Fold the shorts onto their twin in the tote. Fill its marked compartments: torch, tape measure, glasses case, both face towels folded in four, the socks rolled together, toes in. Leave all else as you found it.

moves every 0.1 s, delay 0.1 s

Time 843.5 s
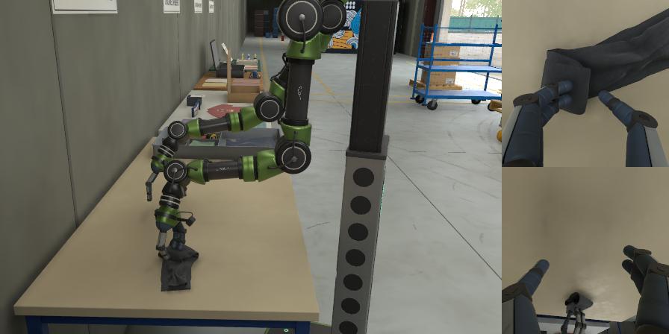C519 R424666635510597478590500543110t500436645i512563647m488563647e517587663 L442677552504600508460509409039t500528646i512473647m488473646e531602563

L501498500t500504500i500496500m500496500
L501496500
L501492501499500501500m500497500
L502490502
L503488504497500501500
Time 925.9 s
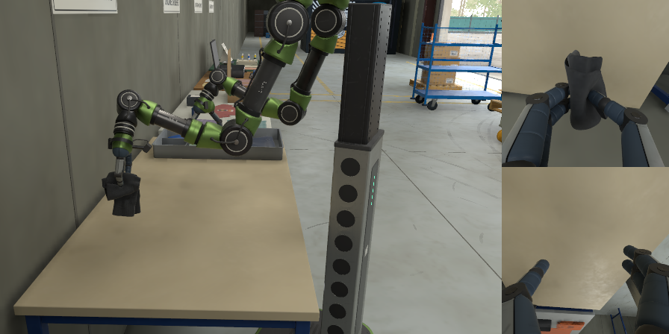C519 R455627717507597477595500530110t500436645i512563647m488563647e546600707 L401630580489599502502502400009t500513643i512486646m488487646e490598597

B524432453
B524432453
B523434454
B521437456
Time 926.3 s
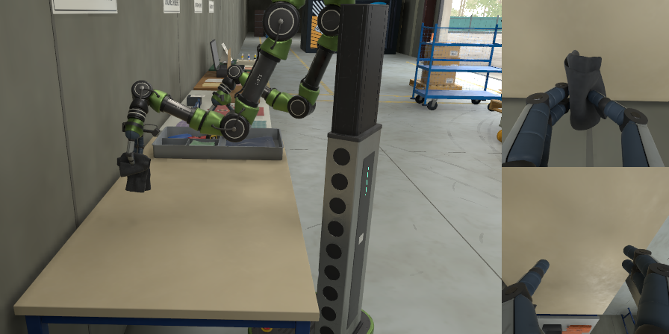C519 R471627760504597477598500518110t500436645i512563647m488563647e559600739 L399630632490599503489502401009t500513643i512486646m488487646e489598637

B520442459
B518448464
L501500497 B516456469
B513464475
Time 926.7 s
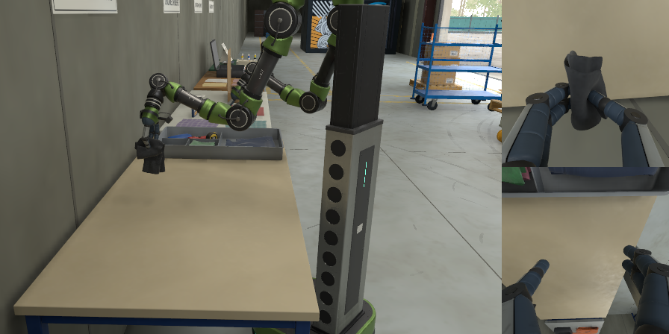C519 R490627797501597476600500506110t500436645i512563647m488563647e575600764 L403629678490599504477502403009t500512643i512486646m488487646e493598672

B510474481
B507483488
B504493494
B504497496
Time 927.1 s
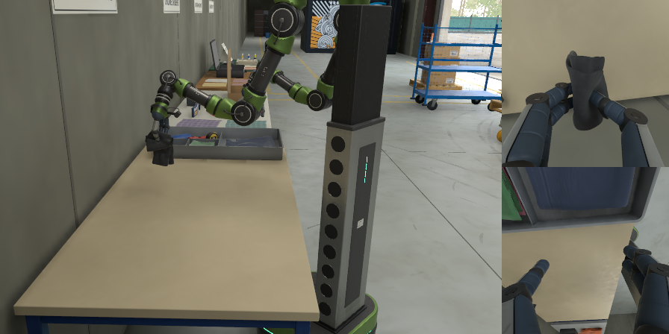C519 R501627814500597476600500500110t500436645i512563647m488563647e583600776 L407629700490599505471502404008t500512643i512486646m488487646e496598688

B509495492
B517490486
B525484479
B531480473
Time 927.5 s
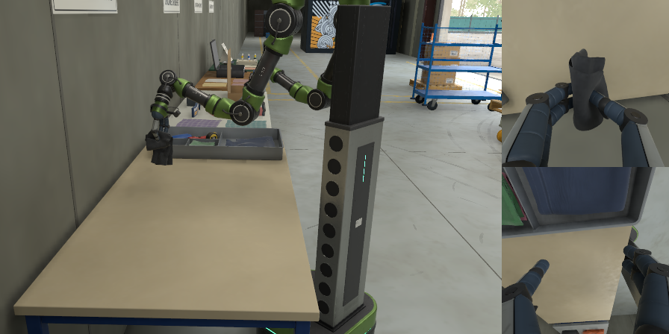C519 R502626818500597477600500498110t500436645i512563647m488563647e584600781 L405630706491599506469503405008t500512643i512486646m488487646e495598695

B537475467
B543472463
B547469459
B551467456
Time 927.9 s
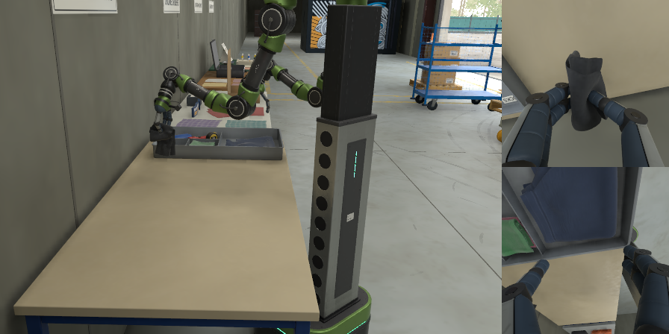C519 R509627844497597476599500489110t500436645i512563647m488563647e587600798 L403630741491599506461502408008t500512643i512486646m488487646e491598720

B553465453
B556463450
B557462449
B558461448
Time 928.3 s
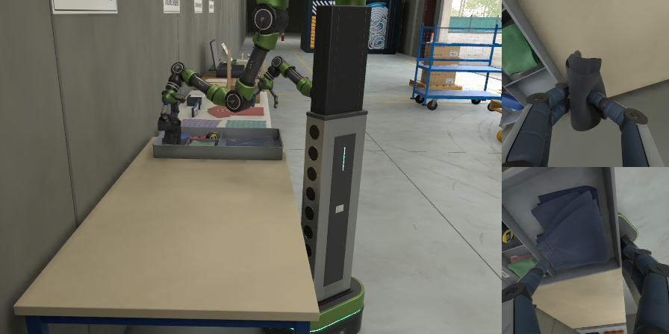C519 R522627877494597477597500476110t500436645i512563647m488563647e594600822 L404630789492599508449503414008t500512643i512486646m488487646e489598758

B557461449
B556462450
B554465453
B550467455
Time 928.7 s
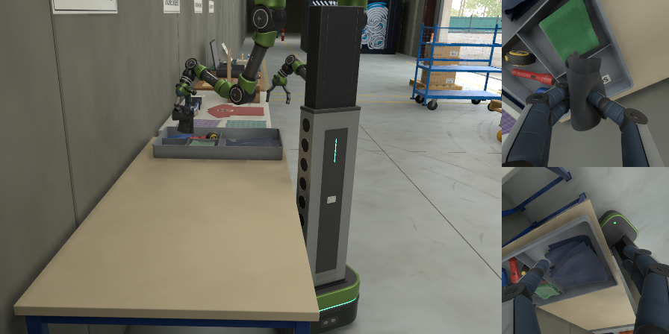C519 R544627913491597478592500462110t500436645i512563647m488563647e606600847 L413630844493599508437502423008t500512643i512486646m488487646e492598799

Lt500477488 B546469458
B542472463
B537477468
B531481473
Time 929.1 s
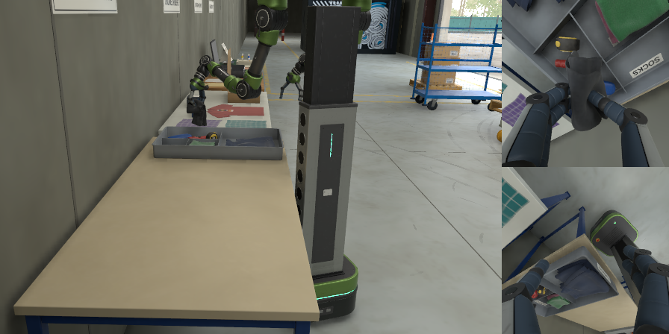C519 R564627939488597479587500451110t500436645i512563647m488563647e618600866 L427630886494599509428502431008t500512643i512486646m488487646e500598832

B524485478
B518489485
B510494491
hold
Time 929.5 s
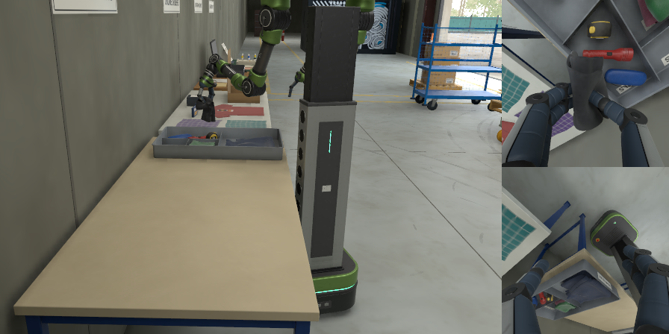C519 R577627953487597480584500445110t500436645i512563647m488563647e626600876 L436630908495599509424502436008t500512643i512486646m488487646e505598849

hold
hold
hold
hold
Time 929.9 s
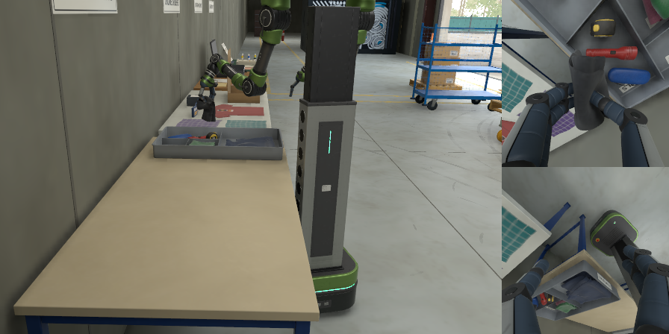C519 R578627953487597480583500445110t500436645i512563647m488563647e626600876 L437630909495599510423502436008t500512643i512486646m488487646e506598851

hold
hold
hold
hold
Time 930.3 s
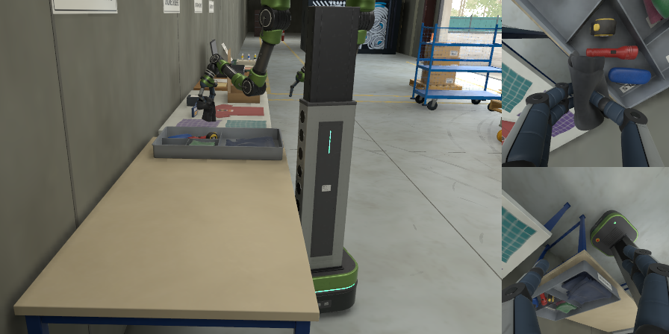C519 R578627953487597480583500445110t500436645i512563647m488563647e626600877 L437630910495599509423502436008t500512643i512486646m488487646e505598851

hold
hold
hold
hold
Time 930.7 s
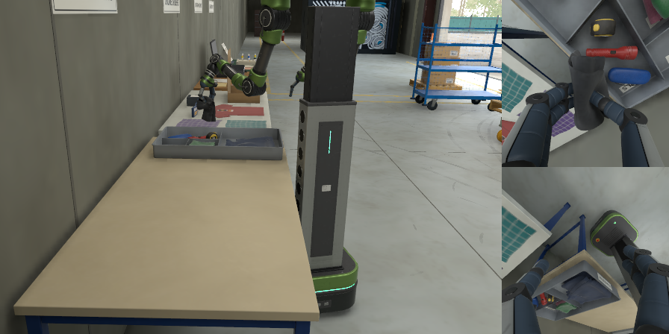C519 R578627953487597480583500445110t500436645i512563647m488563647e626600877 L437630910495599510423502436008t500512643i512486646m488487646e506598851

hold
hold
hold
hold
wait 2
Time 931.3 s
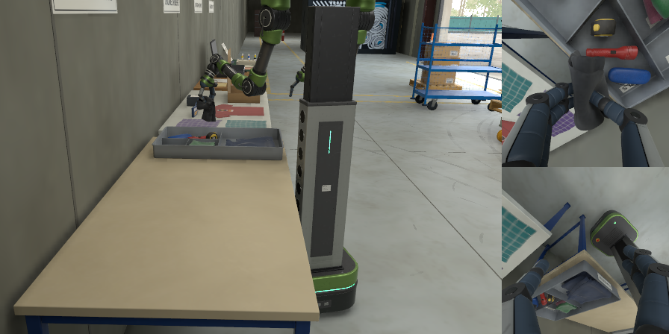C519 R578627953487597480583500445110t500436645i512563647m488563647e626600877 L437630910495599510423502436008t500512643i512486646m488487646e506598851

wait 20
L498499495500499500500
L494499490500498500500
L488499483499496500500
L483499477499494501500
L477500470498492501500
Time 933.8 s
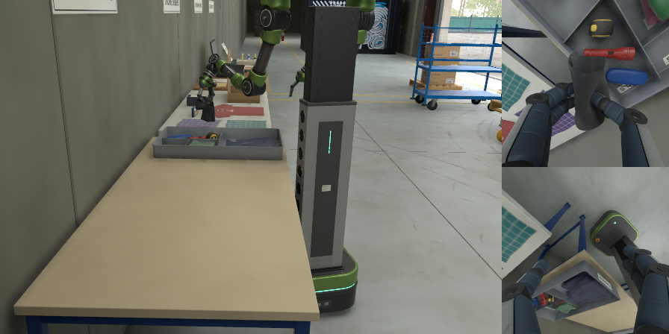C519 R578627953487597480583500445110t500436645i512563647m488563647e626600877 L435630908495599509425502434008t500512643i512486646m488487646e505598851

L473500464498490501500
L472501460497489501500
L472501458497489501500
L473502457497488501500
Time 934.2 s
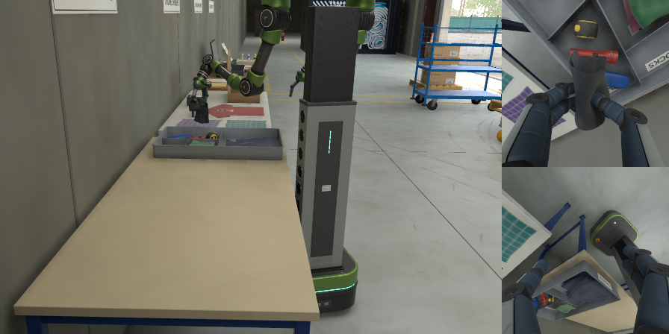C519 R578627953487597480583500445110t500436645i512563647m488563647e626600877 L426630897493600507432500427008t500512643i512486646m488487646e502598849

L474502457498488501500
L476503456498488501500
L477503455498488501500
L478504454497488501500
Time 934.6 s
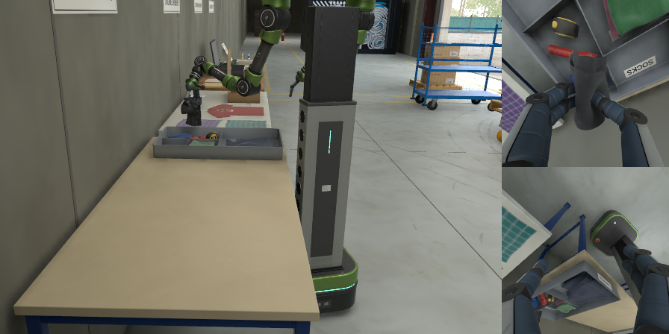C519 R578627953487597480583500445110t500436645i512563647m488563647e626600877 L416631884492600503442498418008t500512643i512487646m488487646e498597846

L479504454497488501500
L481506454497487501500
L482507454497487501500
L483509453497487501500
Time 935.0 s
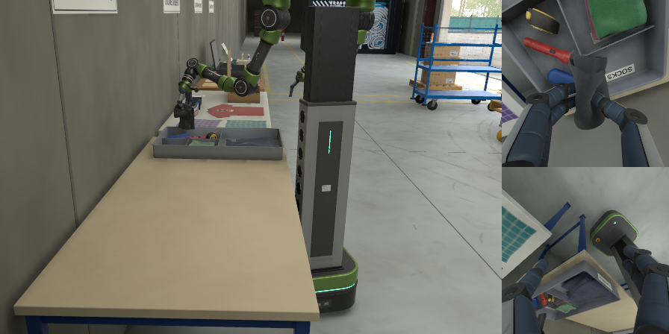C519 R578627953487597480583500445110t500436645i512563647m488563647e626600877 L408633869491600499454495411008t500512643i512487646m488487646e494597843

L484511453497487501500
L486513453497487501500
L487513454497487501500
L489512458498489501500
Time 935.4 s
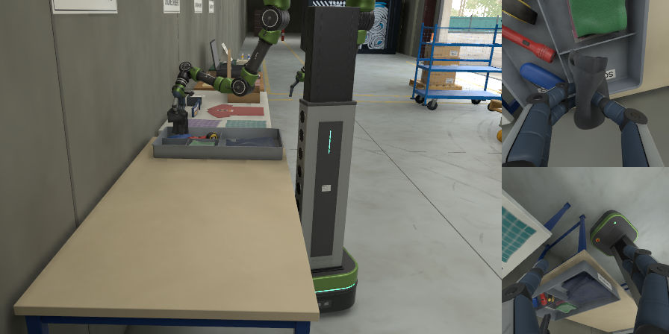C519 R578627953487597480583500445110t500436645i512563647m488563647e626600877 L401637855491599495468492406008t500512643i512487646m488487646e491596839

L491511463498490501500
L494509471498493501500
L497506478498494501500
L499503487
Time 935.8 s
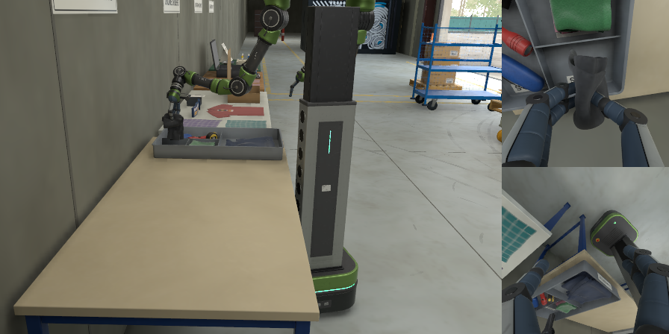C519 R578627953487597480583500445110t500436645i512563647m488563647e626600877 L397641842491599492479490403008t500512643i512487646m488487646e488595836

hold
hold
hold
hold
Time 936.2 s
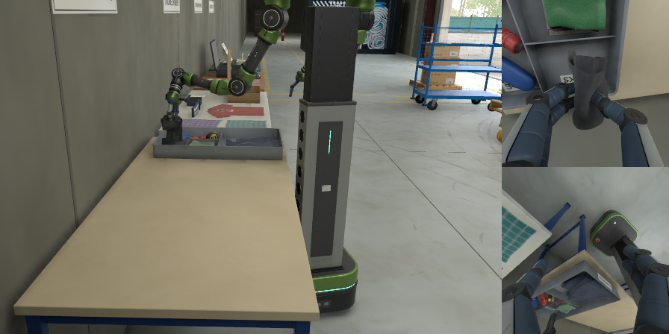C519 R578627953487597480583500445110t500436645i512563647m488563647e626600877 L396642839491599490482489402008t500512643i512487646m488487646e487595836

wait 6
L502498499
hold
hold
hold
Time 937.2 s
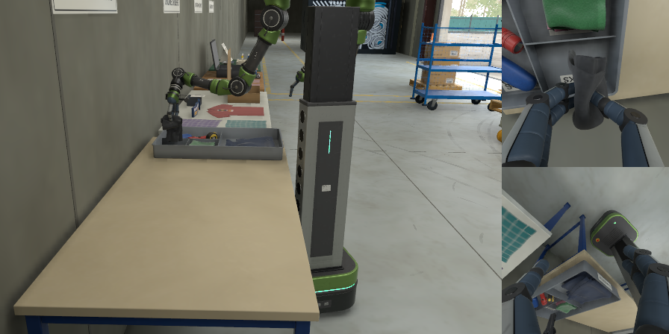C519 R578627953487597480583500445110t500436645i512563647m488563647e626600877 L396642839491599490482489402008t500512643i512487646m488487646e487595836

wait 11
L501502498
L500506496
L500511494
L499516492
L498522492
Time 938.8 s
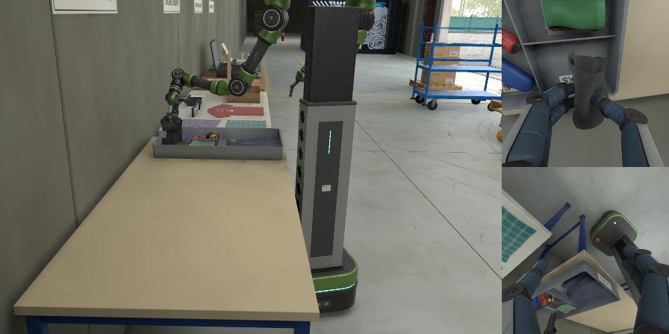C519 R578627953487597480583500445110t500436645i512563647m488563647e626600877 L396644838491599490482489402008t500512643i512487646m488487646e487595835

L498526493501499501500
L499527498503499501500
L500524504505499501500
L501520510507500501500
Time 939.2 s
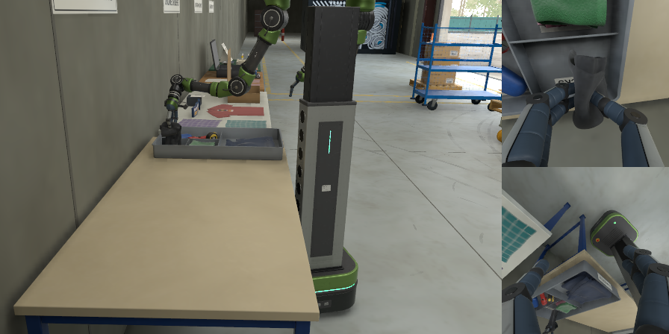C519 R578627953487597480583500445110t500436645i512563647m488563647e626600877 L395652836490599491482490402008t500512643i512487646m488487646e487595835

L501516514507500500500
L501513517507500500500
L500512519507500500500
L500511520508500501500
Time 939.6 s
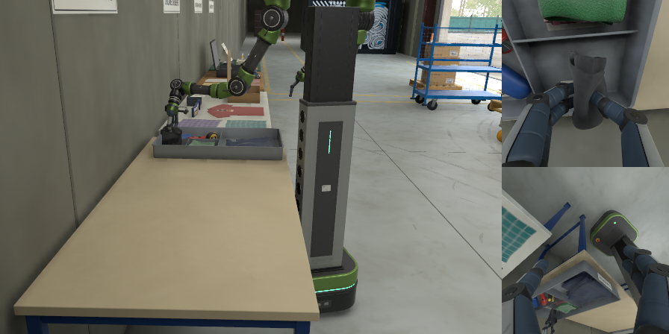C519 R578627953487597480583500445110t500436645i512563647m488563647e626600877 L395658840491600499482497402008t500512643i512487646m488487646e486594835

L500511520509500501500
L501511518513499501500
L501511516517499501500
L501512514521500501500
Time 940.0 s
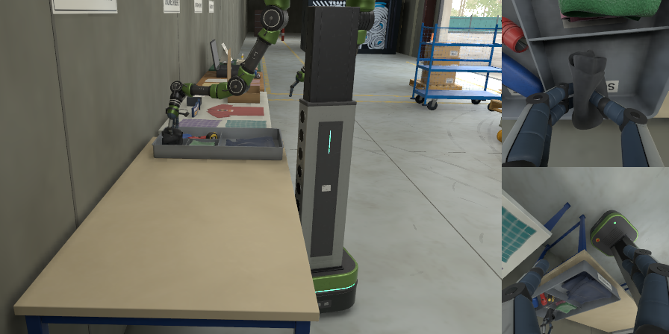C519 R578627953487597480583500445110t500436645i512563647m488563647e626600877 L395662848490599508482507402008t500512642i512487646m488487646e486594836

L501512513523500501500
L501511512524500501500
L501510511524500501500
L501509509524500501500
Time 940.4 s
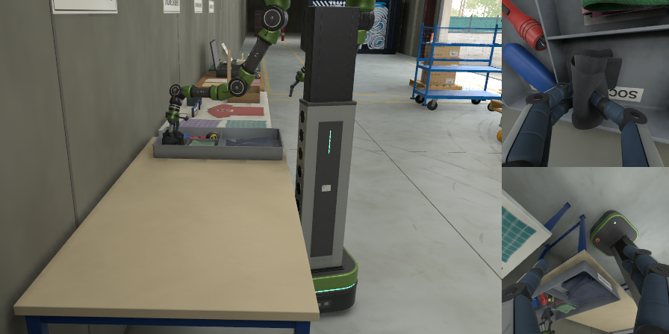C519 R578627953487597480583500445110t500436645i512563647m488563647e626600877 L395667853491594532482530406007t500511642i512486646m488487647e487595832

L501508507524500501500
L501507505524499501500
L501506504524499501500
L501506504524500501500
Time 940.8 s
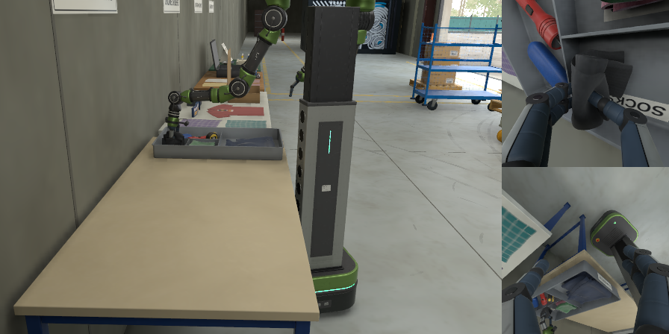C519 R578627953487597480583500445110t500436645i512563647m488563647e626600877 L395670856491582556482554418007t500510642i512486647m488487647e487596828

L501505503524500501500
L501506502524500501500
L501506500523499501500
L501507498518498501500
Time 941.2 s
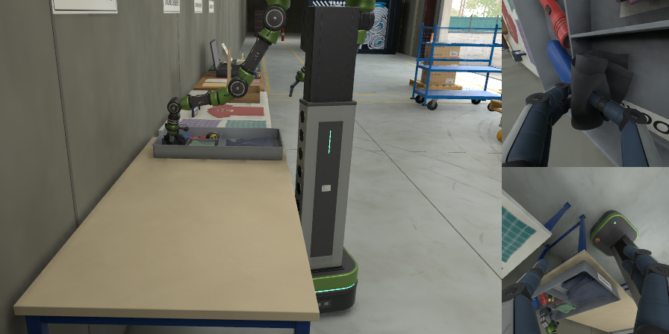C519 R578627953487597480583500445110t500436645i512563647m488563647e626600877 L395671858492564576483574435007t500510641i512486647m488486647e485595824

L501506495512497501500t500480490
L502506493506497500500
L502506491502496500500
L502505490499496499500
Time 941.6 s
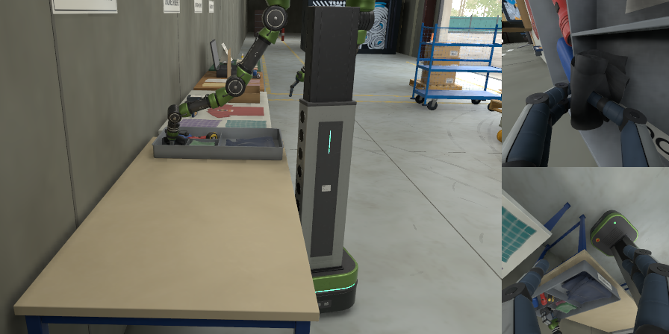C519 R578627953487597480583500445110t500436645i512563647m488563647e626600877 L395674858490551585484584448006t500509641i512485647m488486647e482593821

L502504490497496499500
L502504490495496499500
L502504490493496498500
L502504490492496498500
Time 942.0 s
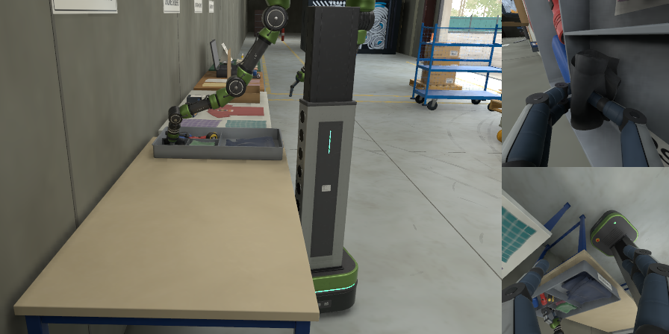C519 R578627953487597480583500445110t500436645i512563647m488563647e626600877 L395676855486553584487583445007t500509641i512485647m488486647e483593821

L501503491492495498500
L502502492492496498500
L501502493493496498500
L502501494494497498500
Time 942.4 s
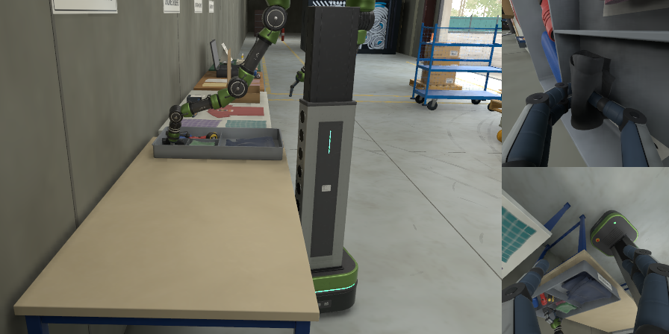C519 R578627953487597480583500445110t500436645i512563647m488563647e626600877 L395677852484561578491578438007t500510641i512486647m488486647e485595821

L501501495
L502500496498498499500
L501500498
hold
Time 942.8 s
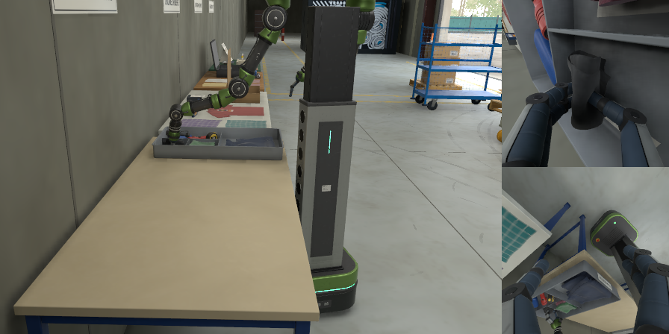C519 R578627953487597480583500445110t500436645i512563647m488563647e626600877 L395678850482565574494574433007t500510642i512486647m488486647e486595822

hold
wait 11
L501499499499500500500
L501498499496500499500t500484492i500518491m500518491
L501498498491500497500t500502500i500501497m500501497
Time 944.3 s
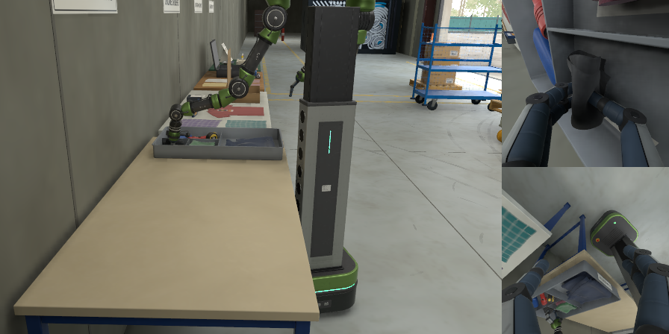C519 R578627953487597480583500445110t500436645i512563647m488563647e626600877 L395678850482565574495574433007t500510642i512486647m488486647e486595822

L501498497486500495500t500521504i500484500m500483500
L501498496483499494500t500526504i500480500m500479500
L501497495481499494500t500525502i500479500m500478500
L501497495480499493500t500513501i500488500m500489500
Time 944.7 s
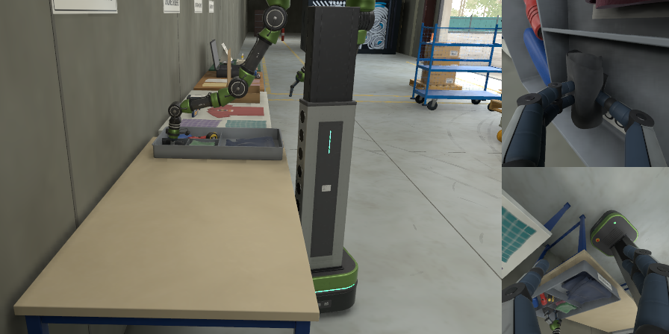C519 R578627953487597480583500445110t500436645i512563647m488563647e626600877 L395678849485575565497565424036t500527645i512473647m488474647e485595824

L501497494479500493500t500503500i500496500m500497500
L501497494479500493500i500501500
L501497494479500494500
L501497495480499494500
